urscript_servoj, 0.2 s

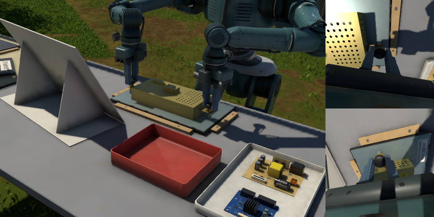R joints 74 32 -72 87 -104 98 141, 515 -153 64, 0 1 -100, -100 -1 0, 25. L joints 82 33 -83 86 -98 93 -143, 515 155 64, 0 1 -100, 27 96 1, 25. Torso joints 376. Base. Camera 1392 586 520, -74 -51 -44, -58 81 3
servoj([1.2989, 0.5533, -1.2587, 1.5104, -1.8101, 1.7135, 2.4598]) # right
rq_move(196) # right
servoj([1.4233, 0.5708, -1.4437, 1.5054, -1.7033, 1.6226, -2.4920]) # left
rq_move(197) # left
set_torso([0.376])
set_base([0.000, 0.000, 0.0000])

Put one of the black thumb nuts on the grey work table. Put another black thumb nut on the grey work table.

servoj([1.3206, 0.5571, -1.2894, 1.5075, -1.7880, 1.6978, 1.9697]) # right
rq_move(255) # right
servoj([1.4090, 0.5739, -1.4200, 1.5089, -1.7127, 1.6306, -2.0018]) # left
rq_move(255) # left
set_base([0.000, 0.000, -0.0001])
